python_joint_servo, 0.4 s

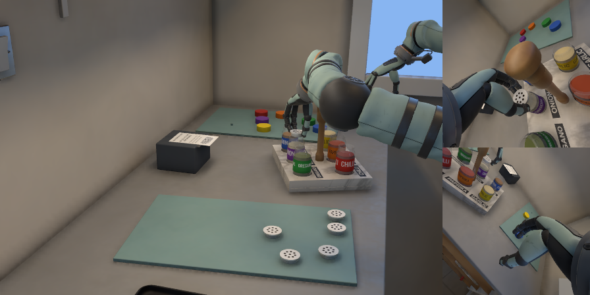R joints 88 70 -51 86 117 -82 22, 631 -240 146, 0 0 -100, 80 61 0, 54, tips 13 6 105, 20 72 105, 5 73 105. L joints 110 54 -82 84 98 -71 65, 663 108 118, 1 -1 -100, -97 26 -1, 33, tips 13 -16 105, 20 -62 106, 6 -62 105. Torso joints 157. Base. Camera -95 1113 530, 67 -65 -35, -70 -72 -1
right.servo_j([1.542, 1.221, -0.888, 1.492, 2.037, -1.432, 0.391])
right.gripper.move(0.054)
right.move_thumb(0.013, 0.006, 0.105)
right.move_index(0.020, 0.072, 0.105)
right.move_middle(0.005, 0.073, 0.105)
left.servo_j([1.914, 0.950, -1.429, 1.469, 1.713, -1.236, 1.129])
left.gripper.move(0.033)
left.move_thumb(0.013, -0.016, 0.105)
left.move_index(0.020, -0.062, 0.106)
left.move_middle(0.006, -0.062, 0.105)
torso.move(0.157)
base.move(0.000, 0.000, 0.000)

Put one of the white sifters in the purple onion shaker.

right.gripper.move(0.055)
right.move_thumb(0.013, 0.005, 0.105)
left.servo_j([1.898, 0.947, -1.433, 1.477, 1.690, -1.220, 1.136])
left.gripper.move(0.030)
left.move_thumb(0.013, -0.019, 0.104)
left.move_index(0.020, -0.061, 0.106)
left.move_middle(0.005, -0.061, 0.105)
base.move(0.000, 0.000, 0.001)
